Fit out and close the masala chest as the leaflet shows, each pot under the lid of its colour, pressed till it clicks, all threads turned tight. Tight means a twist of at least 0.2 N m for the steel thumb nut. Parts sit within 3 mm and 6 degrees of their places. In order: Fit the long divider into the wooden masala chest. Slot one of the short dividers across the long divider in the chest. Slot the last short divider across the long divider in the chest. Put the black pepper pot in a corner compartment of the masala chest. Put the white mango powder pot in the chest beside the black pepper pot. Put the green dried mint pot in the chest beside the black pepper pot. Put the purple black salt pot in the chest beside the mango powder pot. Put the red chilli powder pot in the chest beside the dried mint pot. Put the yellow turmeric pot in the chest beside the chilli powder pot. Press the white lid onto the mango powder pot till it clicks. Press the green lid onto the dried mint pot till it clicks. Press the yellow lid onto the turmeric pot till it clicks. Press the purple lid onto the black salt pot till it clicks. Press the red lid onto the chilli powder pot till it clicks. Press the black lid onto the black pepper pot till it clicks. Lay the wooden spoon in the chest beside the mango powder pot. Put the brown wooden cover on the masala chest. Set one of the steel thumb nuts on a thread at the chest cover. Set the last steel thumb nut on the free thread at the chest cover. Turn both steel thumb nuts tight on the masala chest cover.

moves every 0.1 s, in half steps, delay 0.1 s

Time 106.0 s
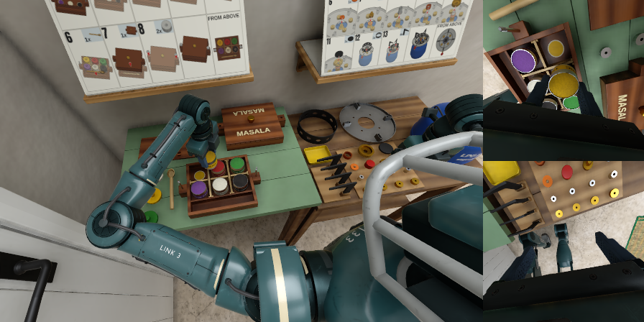C557 R611637330500600500600500507110e682600311 L465648349500600500534500594050e435606281

L468534490
L489526497
hold
hold
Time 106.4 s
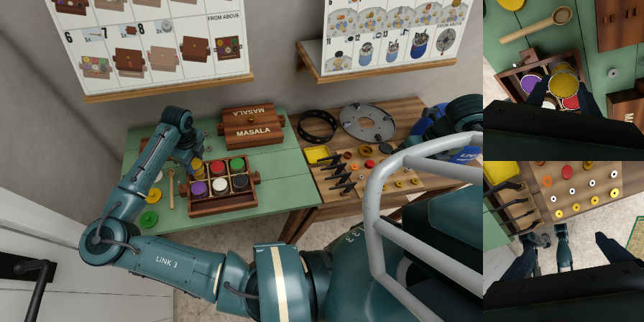C557 R611637330500600500600500506110e682600311 L456654346500600500534500594050e433609276

hold
L502512499
L502524499
L500534500
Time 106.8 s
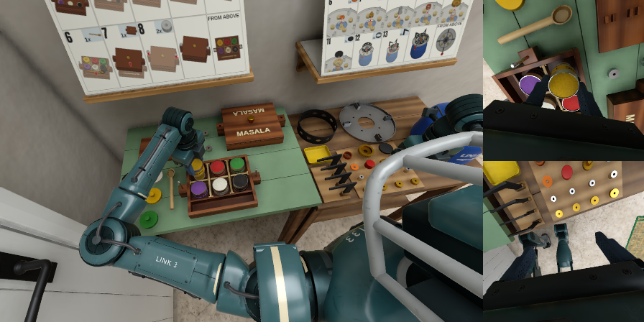C557 R611637330500600500600500506110e682600311 L456655346500600500534500594050e433609276

L500536500
L500528500
L500518500500500500510
L500508500500500500507
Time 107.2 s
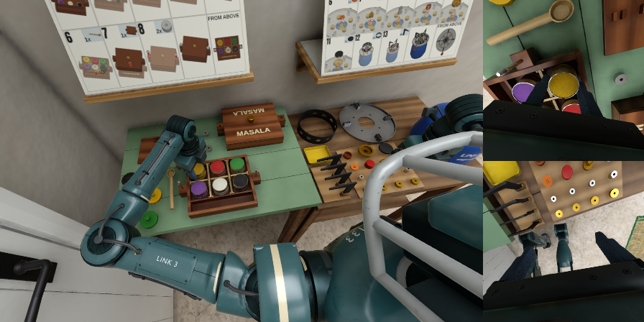C557 R611637330500600500600500507110e682600311 L456662346500600500534500594051e433611275

hold
hold
hold
hold
L500488500
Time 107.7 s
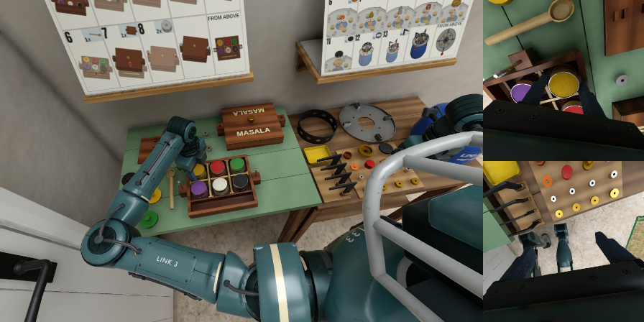C557 R611637330500600500600500507110e682600311 L456663346500600500534500594057e433611275

L496476499
L473470501
L447472502502500499477
L422486502
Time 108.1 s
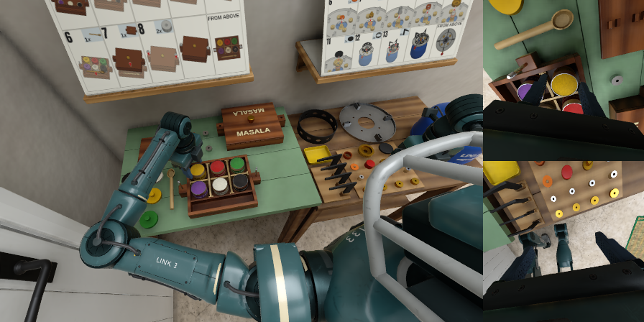C557 R611637330500600500600500506110e682600311 L452658346500600500534500594056e433611275

L407502500e498498484
L401510502e498498492
L401510502e499500498
L403510501
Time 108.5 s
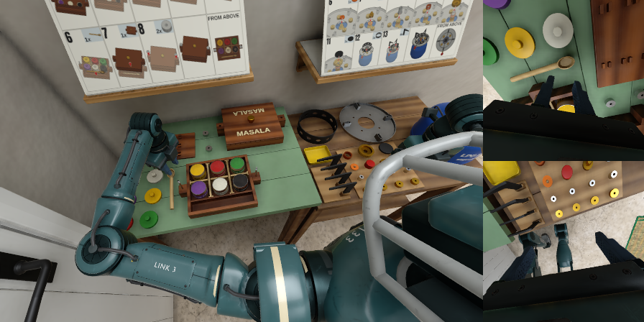C557 R611637330500600500600500506110e682600311 L432658347501600500534500594034e432610272

L411510501
L438518502
L468524503
L488518501
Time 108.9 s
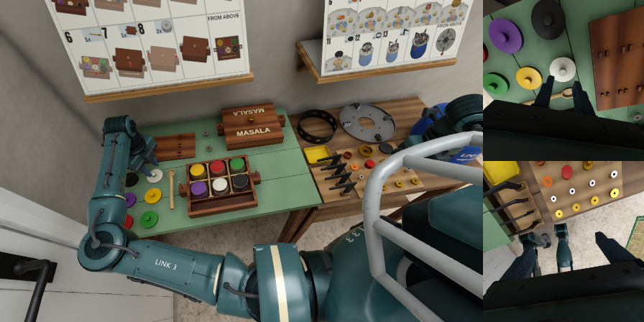C557 R611637330500600500600500506110e682600311 L416661347501600500534500594034e432611273

hold
hold
hold
L500508500
L498518499
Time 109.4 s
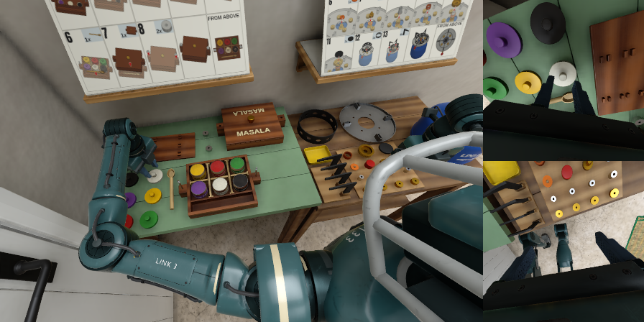C557 R611637330500600500600500506110e682600311 L415663347500600500534500594034e432611273

L498524499
L499524498
L499522498
L500518500
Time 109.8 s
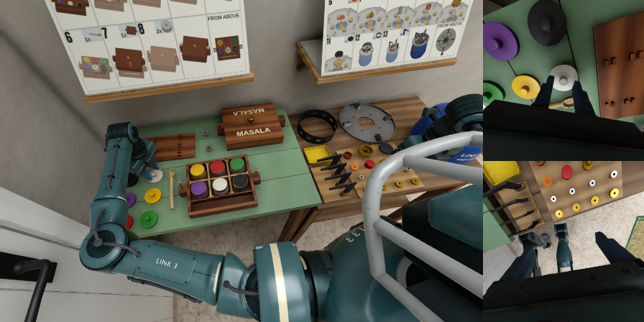C557 R611637330500600500600500506110e682600311 L415667346500600500534500594034e432612273

L500510500
hold
hold
L500500500500500500474
